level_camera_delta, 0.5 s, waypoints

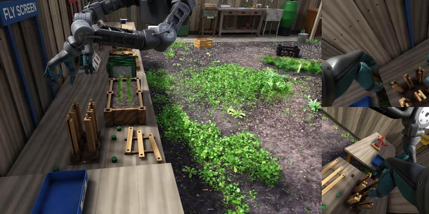R -322 347 1012, -1 100 0, 18 0 -98, 50, tips 15 14 124, 23 79 125, 6 80 125, -10 40 66. L -387 349 854, 0 100 0, 99 0 16, 50, tips 15 -14 124, 24 -79 125, 7 -79 125, -10 -40 66. Base. Camera 1481, 1 47 88, 100 -2 0

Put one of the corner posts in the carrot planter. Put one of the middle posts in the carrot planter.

R500631500500500500501t500501500i500500500m500500500r500500500 L500632500500500500501t500500500i500500500m500500500r500500500 B500500500
